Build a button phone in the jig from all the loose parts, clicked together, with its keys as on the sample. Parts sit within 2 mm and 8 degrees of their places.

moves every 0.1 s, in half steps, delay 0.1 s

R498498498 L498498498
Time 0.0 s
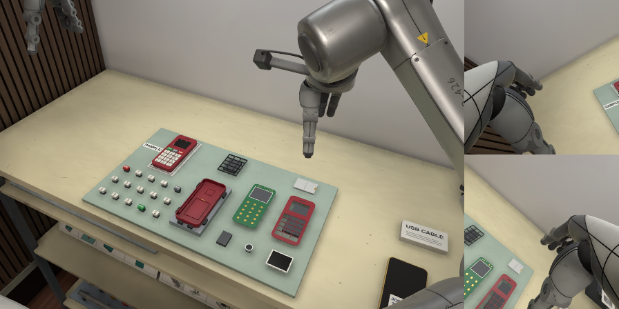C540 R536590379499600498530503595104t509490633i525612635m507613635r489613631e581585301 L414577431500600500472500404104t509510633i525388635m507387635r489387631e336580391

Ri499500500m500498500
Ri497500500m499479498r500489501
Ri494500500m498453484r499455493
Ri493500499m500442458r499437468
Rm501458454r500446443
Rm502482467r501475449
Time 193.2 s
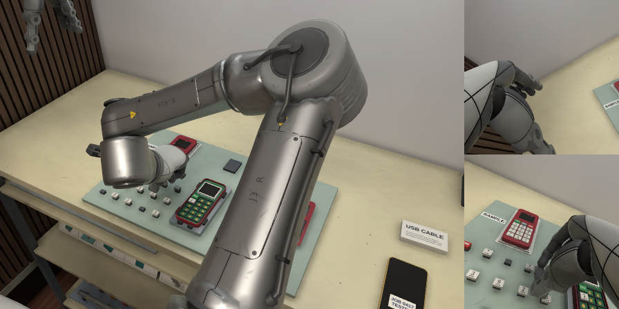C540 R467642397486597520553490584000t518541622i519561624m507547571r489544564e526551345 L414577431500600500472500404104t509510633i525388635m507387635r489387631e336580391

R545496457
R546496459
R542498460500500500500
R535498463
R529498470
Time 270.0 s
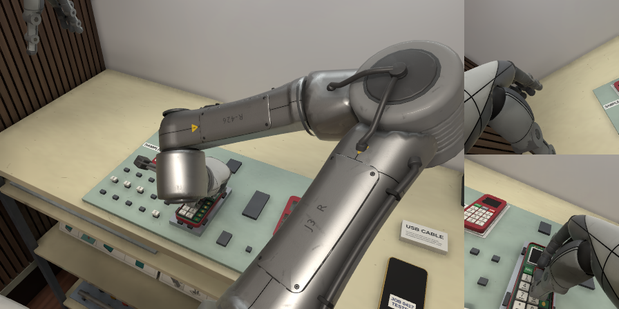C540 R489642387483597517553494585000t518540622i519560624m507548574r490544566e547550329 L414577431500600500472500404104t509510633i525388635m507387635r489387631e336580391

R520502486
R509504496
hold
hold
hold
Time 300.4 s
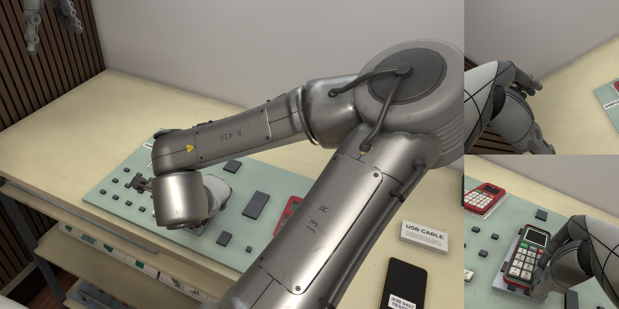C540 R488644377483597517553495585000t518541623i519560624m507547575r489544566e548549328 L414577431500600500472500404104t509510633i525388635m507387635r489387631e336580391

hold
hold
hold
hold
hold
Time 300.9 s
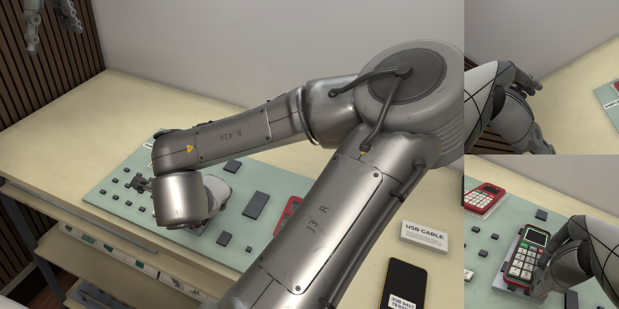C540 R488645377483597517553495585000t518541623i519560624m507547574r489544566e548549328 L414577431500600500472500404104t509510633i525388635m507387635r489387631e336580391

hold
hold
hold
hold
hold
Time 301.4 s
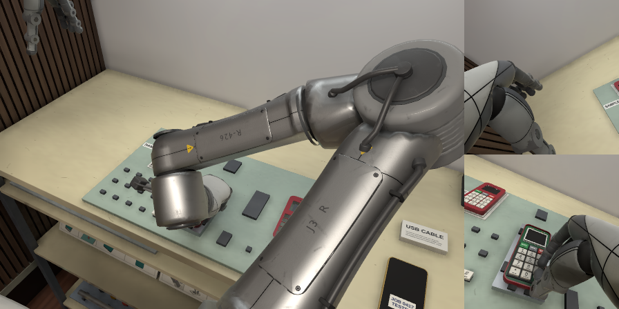C540 R488645377483597517553495585000t518541623i519560624m507547574r489544566e548549328 L414577431500600500472500404104t509510633i525388635m507387635r489387631e336580391

hold
hold
hold
hold
hold
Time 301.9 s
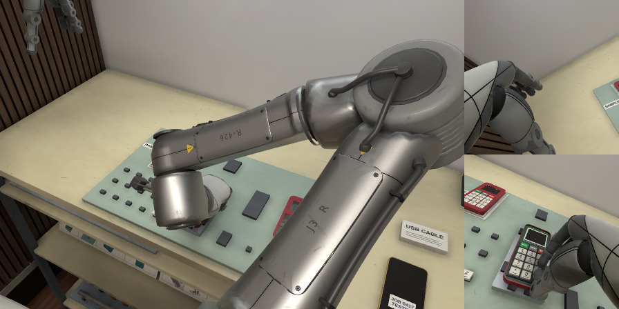C540 R488645377483597517553495585000t518541623i519560624m507547574r489544566e548549328 L414577431500600500472500404104t509510633i525388635m507387635r489387631e336580391

hold
hold
R501498496
R503498495
hold
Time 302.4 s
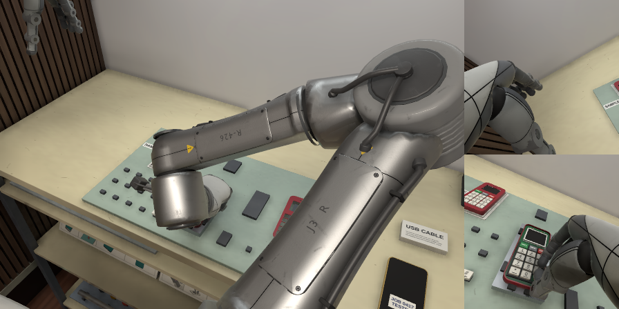C540 R488644377483597517553495585000t518541623i519560624m507547574r489544566e548549328 L414577431500600500472500404104t509510633i525388635m507387635r489387631e336580391

hold
R500500498500500498500
hold
hold
R500498498
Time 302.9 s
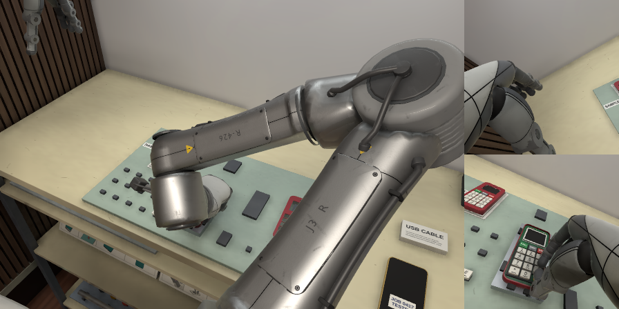C540 R488644377484597517553494585000t518541623i519560624m507547574r489544566e548549328 L414577431500600500472500404104t509510633i525388635m507387635r489387631e336580391

hold
R498500498
R498502498
hold
R500500498
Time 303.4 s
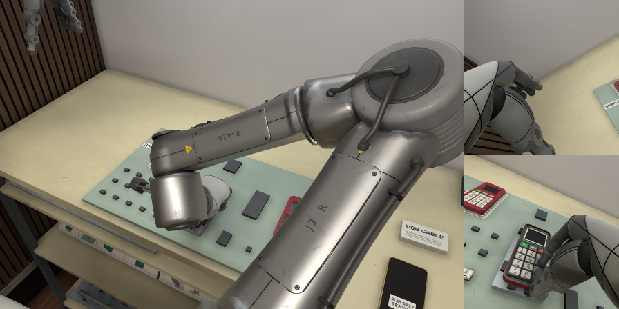C540 R488645377484597517553494585000t518541622i519560624m507547574r489544566e548549328 L414577431500600500472500404104t509510633i525388635m507387635r489387631e336580391

hold
hold
hold
hold
hold
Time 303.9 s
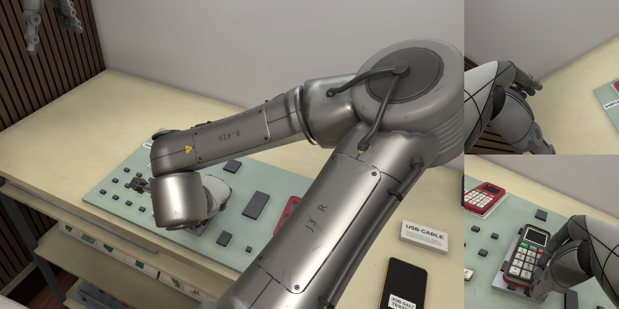C540 R488645377484597517553494585000t518540623i519560624m507547574r489544566e548549329 L414577431500600500472500404104t509510633i525388635m507387635r489387631e336580391

hold
hold
hold
hold
hold
Rt500502500i500498499
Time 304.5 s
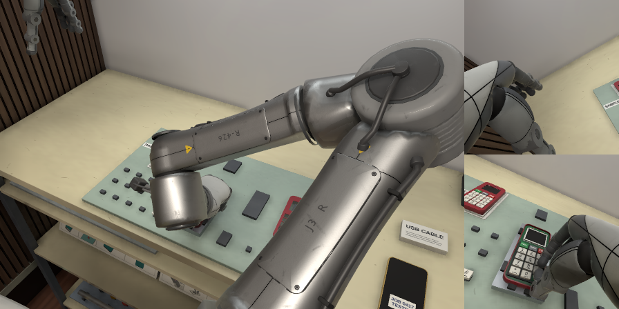C540 R488645377484597517553494585000t518540623i519560624m507547574r489544566e548549329 L414577431500600500472500404104t509510633i525388635m507387635r489387631e336580391

Rt500501500i500499500
Rt500499500i500501500
hold
R501496496
R500492498t500499500i500501500
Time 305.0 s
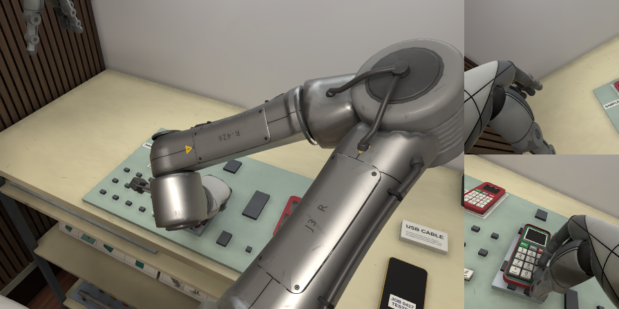C540 R488645377484597517553494585000t518540623i519561624m507547574r489544566e548549329 L414577431500600500472500404104t509510633i525388635m507387635r489387631e336580391

R500490498m500500502r500500501
Rr500499503
Rm500500505r500499504
Rt500501499m500499504r500499504
Rm499500502
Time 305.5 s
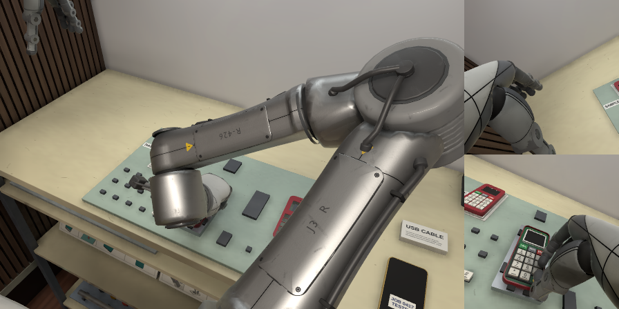C540 R488643377484597517553494585000t518539623i519562624m507547578r489543569e548548328 L414577431500600500472500404104t509510633i525388635m507387635r489387631e336580391

R498496498m499500502
R494492499i499500500
R486490499t500499500
R473494500502500500500
R460500503502500498500i500501500e458496533
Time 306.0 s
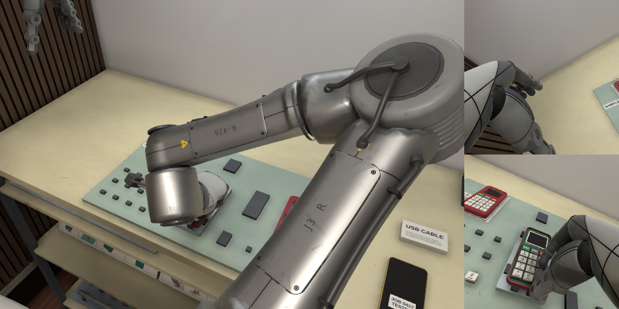C540 R485642377484597517553494585000t518540622i519562624m506547580r489543571e547548328 L414577431500600500472500404104t509510633i525388635m507387635r489387631e336580391

R452502505502500498500
R447502506503500497500t500499500i500501500
R443502506503500497500
R445502506
R454502504502500498500
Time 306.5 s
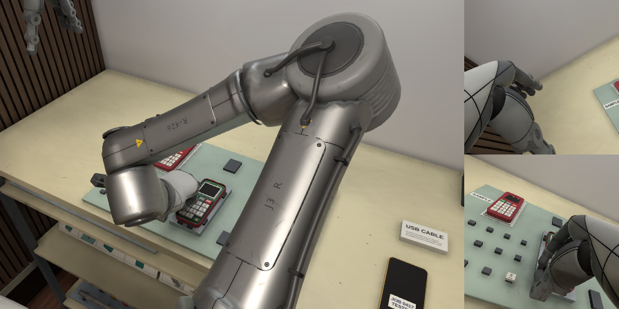C540 R471643379486597519553491584000t518538622i519563624m506547580r489543571e532547339 L414577431500600500472500404104t509510633i525388635m507387635r489387631e336580391

R465504502
R475514501e466510525
R486520499
R494516499
R500510498
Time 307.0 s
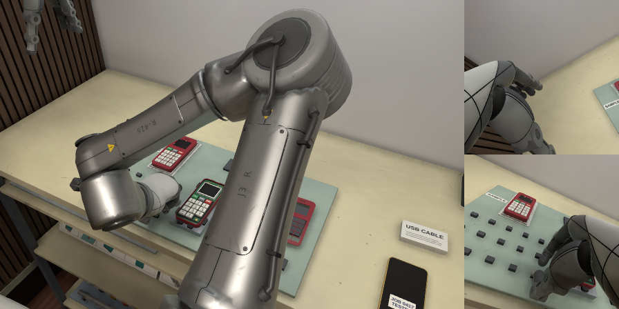C540 R464646380487597520553490584001t518538622i519563624m506547580r489543571e521549346 L414577431500600500472500404104t509510633i525388635m507387635r489387631e336579391

R503506497
R501502496
R500500498
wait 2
R500500498
hold
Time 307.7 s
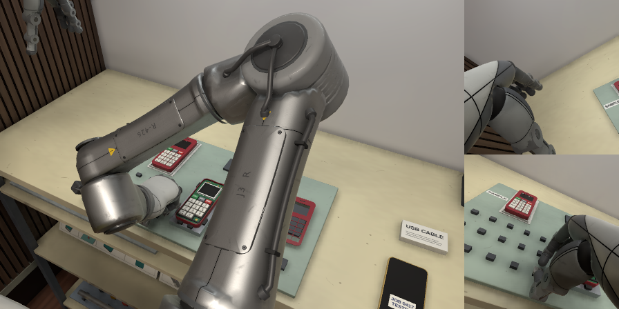C540 R464648380487597520553490584001t518538622i519563624m506547580r489543571e521550347 L414577431500600500472500404104t509510633i525388635m507387635r489387631e336580391

R500500498
Rt500501500i500498500
Rt501504500i501495500
hold
Rt500504501i500495500
Rt500501500i500498499
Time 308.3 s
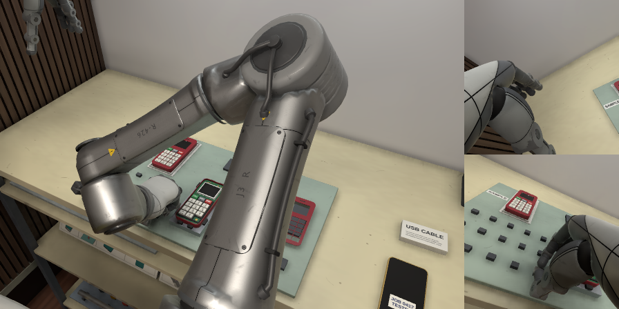C540 R464648380487597520553490584000t518540622i520560625m506547580r489543571e520550348 L414577431500600500472500404104t509510633i525388635m507387635r489387631e336580391

Rt500502499i500496498m500500498r500501498
Rm500500497r501501497
Rt501505498i501495498m500500496
Rr500500497
Rm500500497
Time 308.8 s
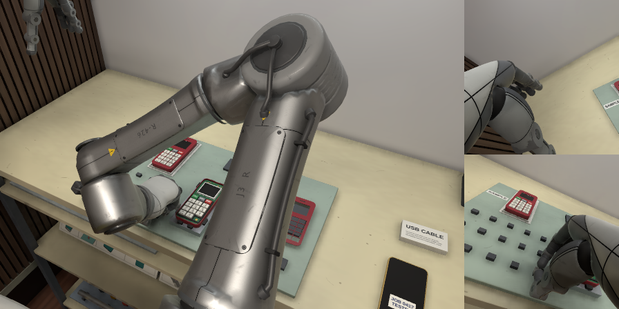C540 R464648380487597520553490584000t518540623i519560625m506547577r489544568e521550348 L414577431500600500472500404104t509510633i525388635m507387635r489387631e336580391

hold
hold
R500490498
R503482497
R510472494
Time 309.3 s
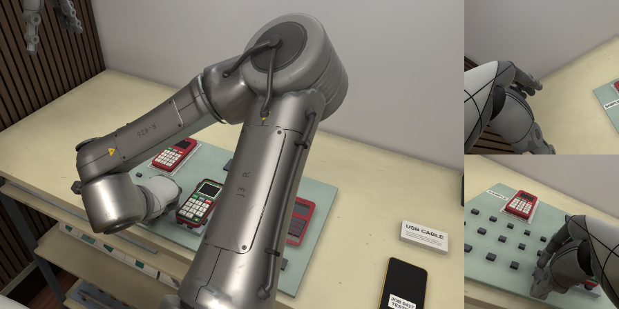C540 R464647380487597520553490584000t518540623i520560625m507547574r489544566e521550347 L414577431500600500472500404104t509510633i525388635m507387635r489387631e336580391

R518468492
R529478488
R538490488500500502500
R548498488497500503500
R555500484
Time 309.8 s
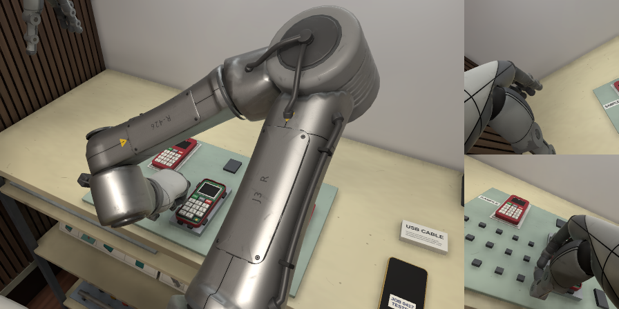C540 R469642378486597520553490584000t518540623i520560625m507547574r489544566e529546341 L414577431500600500472500404104t509510633i525388635m507387635r489387631e336580391

R558498480497500503500e559500456
R556498478497500503500
R548498480498500502500
R538502484498500502500
R523502491
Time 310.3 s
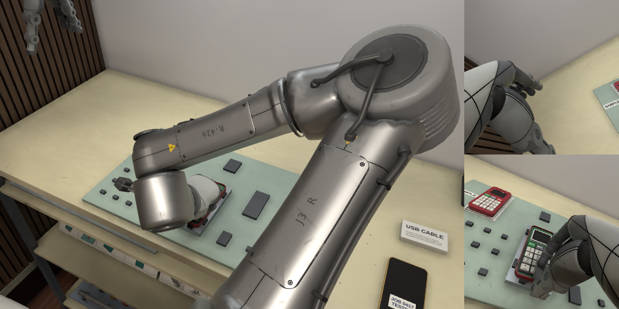C540 R484642374483597517553494585000t518540623i520560625m507547574r489544566e545546329 L414577431500600500472500404104t509510633i525388635m507387635r489387631e336580391

R507502497
R500502500
hold
hold
hold
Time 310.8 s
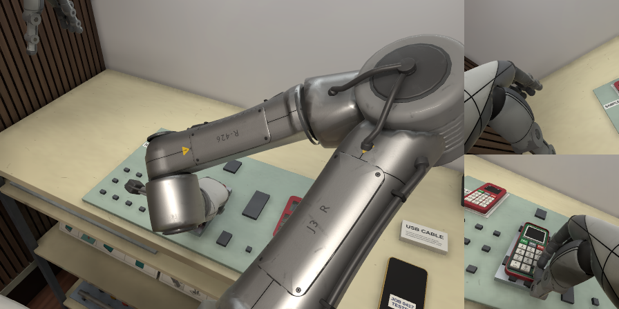C540 R487643373483597516553495585000t518540623i520560625m507547574r489544566e548547327 L414577431500600500472500404104t509510633i525388635m507387635r489387631e336580391

R500500498500508498500
R498502500502516498500
R496504501502512498500
R498504502
R500502500
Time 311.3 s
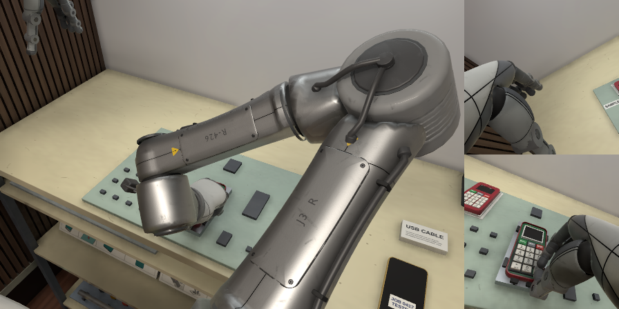C540 R486644374485597519559494580000t518540623i520560625m507547574r489544566e544548331 L414577431500600500472500404104t509510633i525388635m507387635r489387631e336580391

R500502498
R500500498
hold
hold
R500498498500502500500
R500500498500504500500
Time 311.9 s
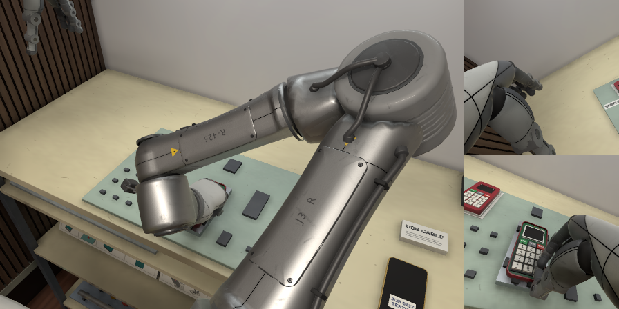C540 R486644374485597519559494580000t518540623i520560625m507547574r489544566e544548331 L414577431500600500472500404104t509510633i525388635m507387635r489387631e336580391

hold
hold
R503500497
hold
hold
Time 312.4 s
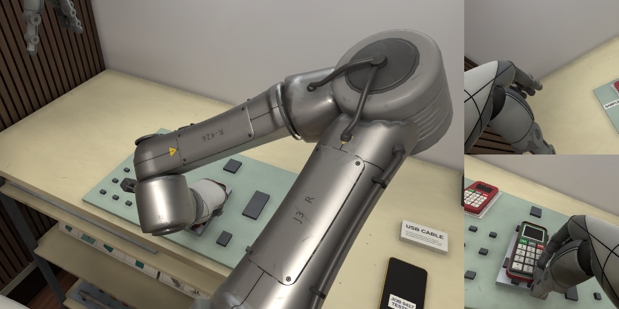C540 R486644374486597519560494579000t518540623i520560625m507547574r489544566e543548332 L414577431500600500472500404104t509510633i525388635m507387635r489387631e336580391

R500498498
hold
R500500498
hold
R501500496
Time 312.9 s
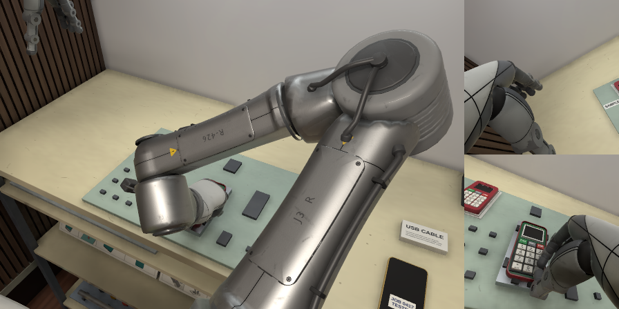C540 R486644374486597519560494579000t518540623i520560625m507547574r489544566e543548332 L414577431500600500472500404104t509510633i525388635m507387635r489387631e336580391

hold
hold
hold
hold
hold
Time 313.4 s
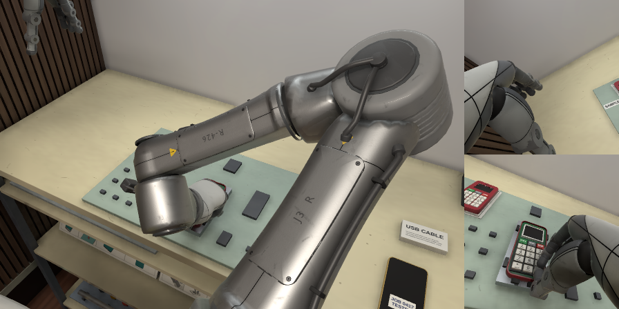C540 R486644374486597519560494579000t518541623i520560625m507547574r489544566e543548332 L414577431500600500472500404104t509510633i525388635m507387635r489387631e336580391

hold
hold
hold
hold
hold
hold
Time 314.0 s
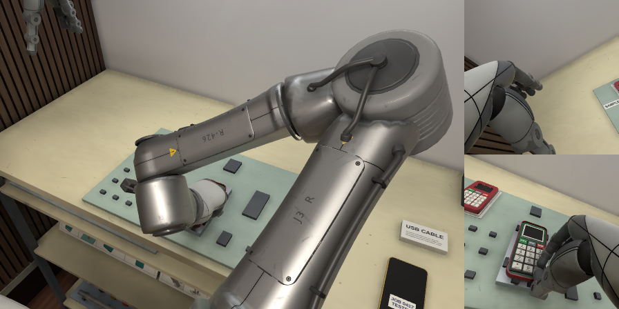C540 R486644374486597519560494579000t518541623i520560625m507547574r489544566e543548332 L414577431500600500472500404104t509510633i525388635m507387635r489387631e336580391

hold
Rt501504499
Rt500502500i500497499
Rt500499500i500501500
hold
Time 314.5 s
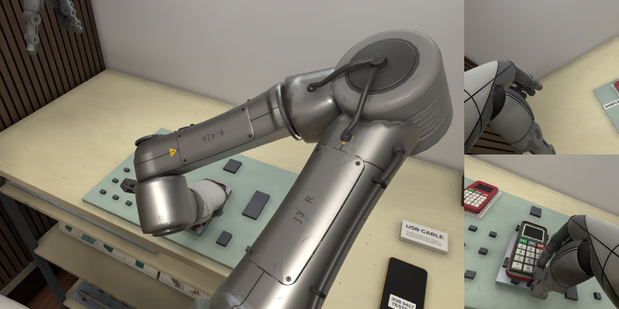C540 R486644374486597519560494579000t518541623i520560625m507547574r489544566e543548332 L414577431500600500472500404104t509510633i525388635m507387635r489387631e336580391

hold
Rt500498500i500502500
hold
Rt500499500i500502500
hold
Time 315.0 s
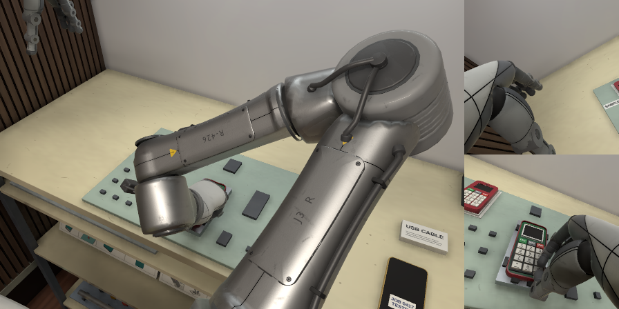C540 R486645374486597519560494579000t518539623i520561625m507547574r489544566e543548332 L414577431500600500472500404104t509510633i525388635m507387635r489387631e336580391

R500496498t500501500i499502501
R500492498
R500492498i500501500m500500501r500500501
Ri500500499m500500502r500500502
Ri500499499r500500504
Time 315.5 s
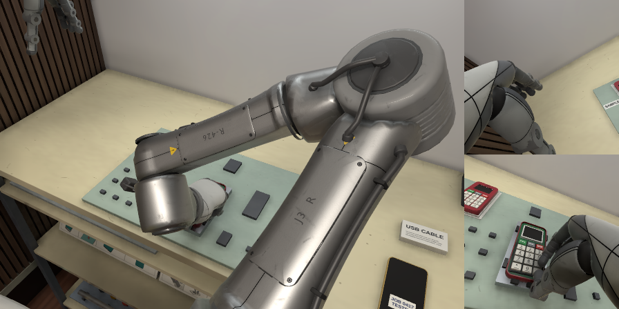C540 R486644374486597519560494579000t518539623i519563625m507547575r489544566e544548332 L414577431500600500472500404104t509510633i525388635m507387635r489387631e336580391

Rm500500502
Rm500500502r500500503
R502492498m500500502
R507482497m500500502
R513480497500504500500t500499500i500501500m500500502e509488477
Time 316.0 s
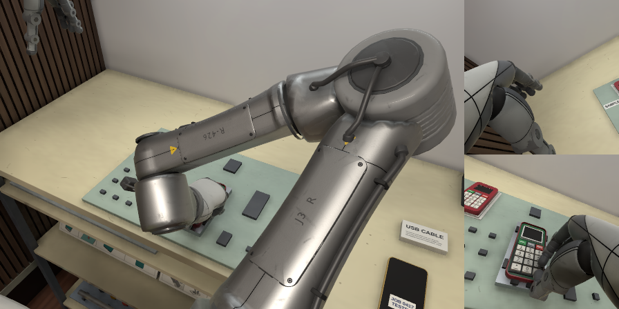C540 R486643374486597519560494579000t518539623i519563624m507547578r489544571e544548331 L414577431500600500472500404104t509510633i525388635m507387635r489387631e336580391

R517488498500510502500t500500499i500499500
R520496501500514502500t499497499i499502499m500501502
R524500501500518500500t500500499i500499499
R527502500498522500500t499497500i499503499
R529502500498524502500t500499500i500501500
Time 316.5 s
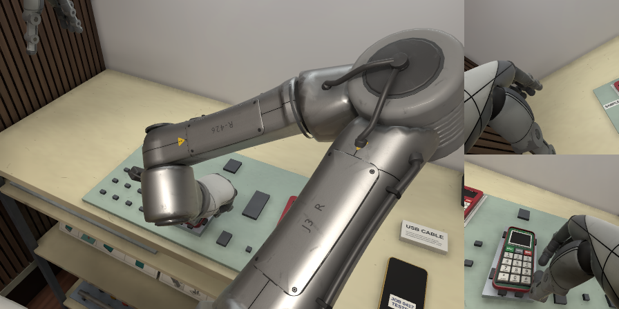C540 R491640374487597520568494573002t518538622i519564624m507547580r489544571e546546327 L414577431500600500472500404104t509510633i525388635m507387635r489387631e336580391

R532500503500524502500t499495500i499504500
R534500502500526500500t500499500i500501500
R535502500498528500500t499496500i499504500
R534502502498528502500t500499500i500501500e504504501
R536502502500528502500t499496500i499504500
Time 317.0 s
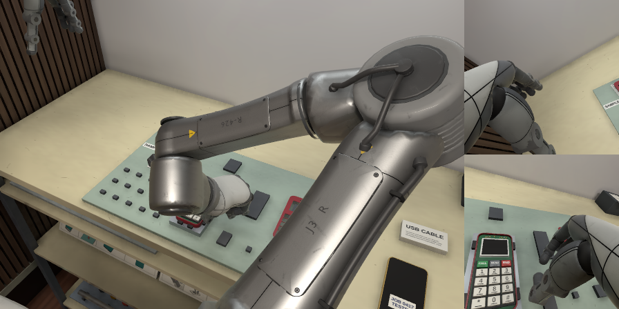C540 R500641375491597521584496554006t517535622i518567623m507547581r489544571e548548327 L414577431500600500472500404104t509510633i525388635m507387635r489387631e336580391

R538500503500530502500t500499500i500501500
R538500503498532502500t499496500i499504500
R536498502498532500500t500499500i500502500
R537498500500532500500t499496500i499504500
R539500501500532502500t500498500i500502500
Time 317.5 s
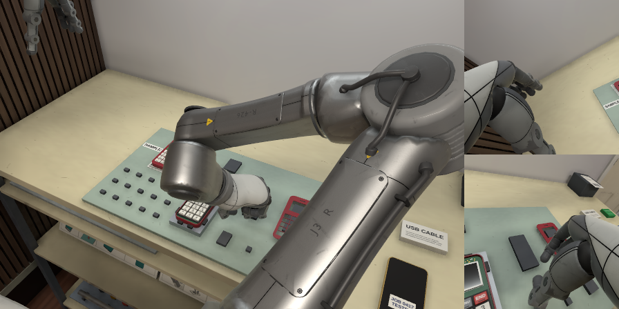C540 R511641376495597522596498528013t516530622i518571624m507547581r489544571e550549327 L414577431500600500472500404104t509510633i525388635m507387635r489387631e336580391

R541502501498530502500t499496500i499503500
R541500501498530502500t500498500
R540500503498530502500t499496500i499503500e506506499
R538502505500530500500t500498501i500502500
R536500506500528500500t500496501i500503500
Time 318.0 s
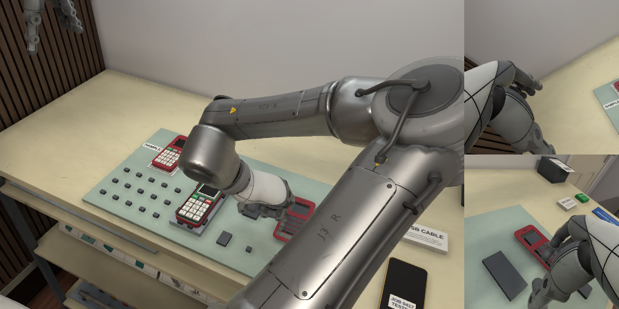C540 R522642377500598521600501499019t516526622i517575624m507547581r489544571e553552325 L414577431500600500472500404104t509510633i525388635m507387635r489387631e336580391

R534500506498528502500t500498500
R532500505500526502500t500497500i500503500
R530498505500524500500
R528498502500522500500t499497500i499503500
R525498499500520502500i499500500
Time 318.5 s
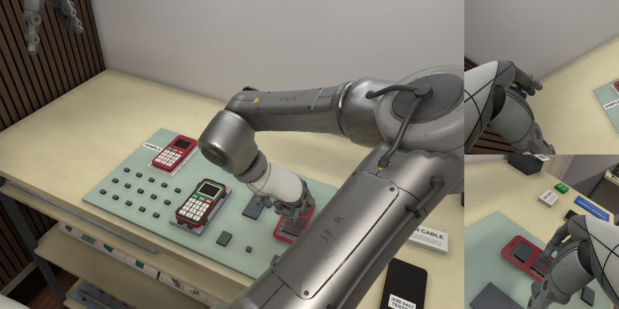C540 R531642379504598520596501473025t515522622i517579624m507547581r489544571e555554325 L414577431500600500472500404104t509510633i525388635m507387635r489387631e336580391

R523498497498518502500t499497500i499503500
R521498499498518500500t499495503i500505503
R516504500500512500500i500506504
R513512499t499497502i500504503
R511518498t500498501
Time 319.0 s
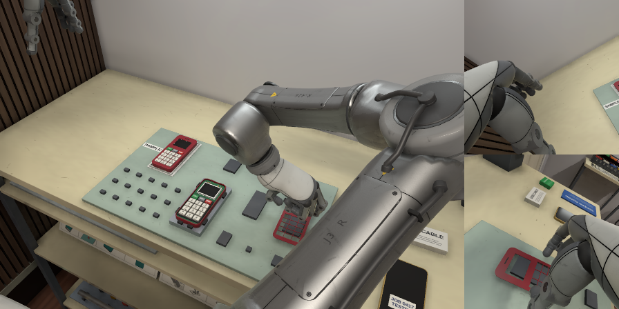C540 R537643379506598518591502458033t514517625i516585626m507547581r489544571e556556325 L414577431500600500472500404104t509510633i525388635m507387635r489387631e336580391

R511520498t500499501
R508516500
hold
hold
hold
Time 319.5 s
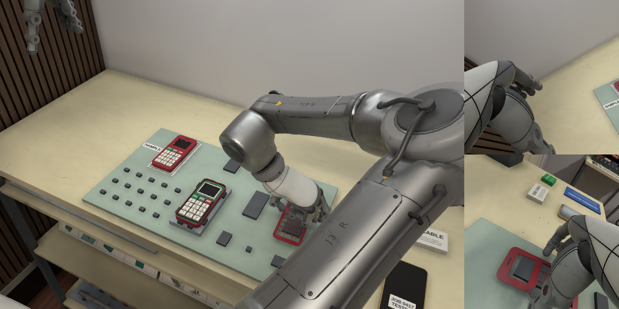C540 R539647379506598517590502457036t514515626i516587628m507547581r489544571e558559326 L414577431500600500472500404104t509510633i525388635m507387635r489387631e336580391

hold
R497500497
R495502497502502498500
R497504497
R498504498500500500500
R498506498
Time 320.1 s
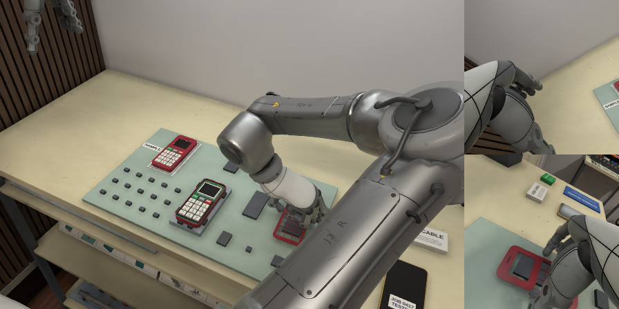C540 R539647379507598519590502457036t514515626i516587628m507547581r489544571e557559326 L414577431500600500472500404104t509510633i525388635m507387635r489387631e336580391

R498506498
hold
R500500498
hold
hold
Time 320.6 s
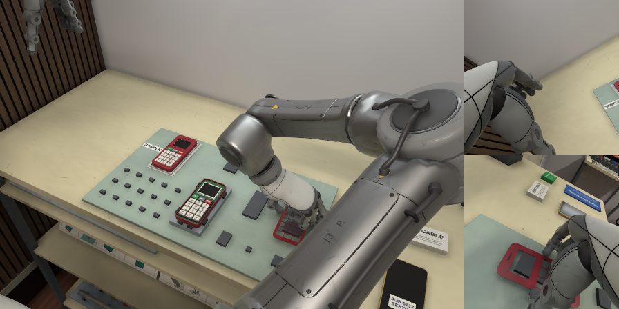C540 R538649379507598518590502457036t514515626i516587628m507547581r489544571e557560327 L414577431500600500472500404104t509510633i525388635m507387635r489387631e336580391

Rt500502499i500499500
Rt500504499i500496499m500500498r500500499
R502498498t500506499i500494499m500500496r500500497
Rt500505500
Rt500504500i501496500m500500497r500500497
Rm500500497r500500497
